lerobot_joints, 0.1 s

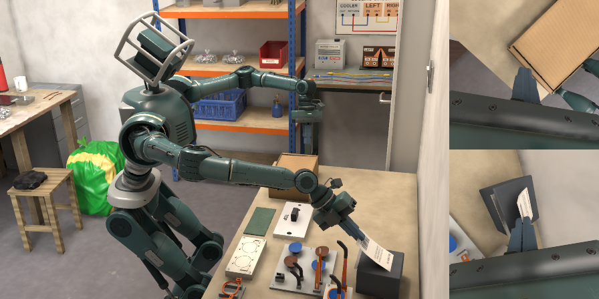R joints 103 51 -118 57 -94 38 -60, 697 -496 142, 69 -18 -70, 68 -19 71, 0. L joints 95 36 -93 73 109 -78 -29, 567 162 129, 2 -34 -94, -90 -41 13, 0. Torso joints 322. Base. Camera 542 -1665 940, -15 90 -42, 99 14 -6
{"right_j1.pos": 102.9, "right_j2.pos": 50.5, "right_j3.pos": -117.5, "right_j4.pos": 57.3, "right_j5.pos": -94.2, "right_j6.pos": 38.1, "right_j7.pos": -59.7, "right_grip.pos": 0, "left_j1.pos": 94.9, "left_j2.pos": 36.4, "left_j3.pos": -93.3, "left_j4.pos": 73.3, "left_j5.pos": 109.3, "left_j6.pos": -77.9, "left_j7.pos": -29.3, "left_grip.pos": 0, "t1.pos": 322.3, "forward.pos": 0.0, "left.pos": 0.0, "turn_left.pos": 0.0}

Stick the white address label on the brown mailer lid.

{"right_j1.pos": 110.1, "right_j2.pos": 51.3, "right_j3.pos": -119.9, "right_j4.pos": 63.4, "right_j5.pos": -95.6, "right_j6.pos": 42.8, "right_j7.pos": -56.0, "right_grip.pos": 0, "left_j1.pos": 95.1, "left_j2.pos": 36.4, "left_j3.pos": -93.2, "left_j4.pos": 73.3, "left_j5.pos": 109.4, "left_j6.pos": -78.1, "left_j7.pos": -29.3, "left_grip.pos": 4, "t1.pos": 320.4, "forward.pos": 0.1, "left.pos": -0.1, "turn_left.pos": 0.0}
